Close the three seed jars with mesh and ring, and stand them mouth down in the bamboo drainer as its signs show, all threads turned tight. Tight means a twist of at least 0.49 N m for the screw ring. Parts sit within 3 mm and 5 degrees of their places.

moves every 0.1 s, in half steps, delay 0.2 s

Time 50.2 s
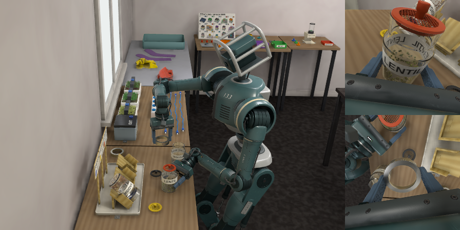C526 R493746675501600500413500451072e490703749 L501787646434534433429500570076e586767626

R526512433498394500500
R537516438498394500500
R545522447500396500500
R551528452500396500500
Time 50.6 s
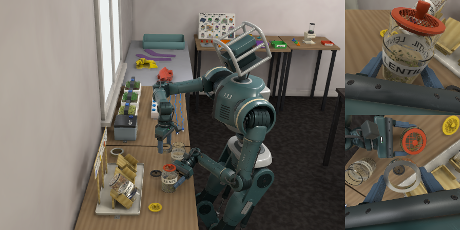C526 R499749661500600500471500404072e490702735 L501787646434535433429500570076e586767626

R550532458498400500500
R538530471498418500500
R523526483500442500500
R508516492500470500500
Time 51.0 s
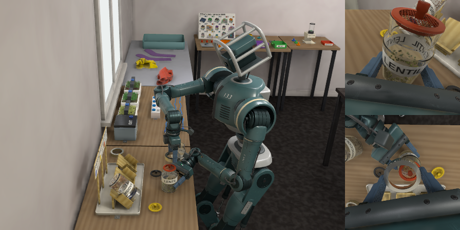C526 R508755652500600500539500408072e492703725 L501787646434535433429500570076e586767626

hold
hold
R500498502500500500500
R498500500
R484504491
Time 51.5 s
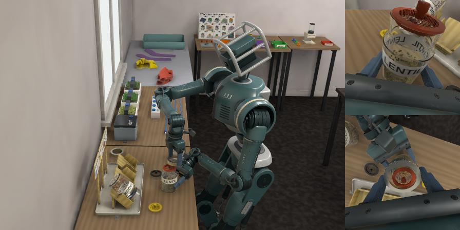C526 R509757651500600500551500414072e493704724 L501787647434534433429500570076e586767626

R468508485
R468516485
R477524491500498500500
R491528496
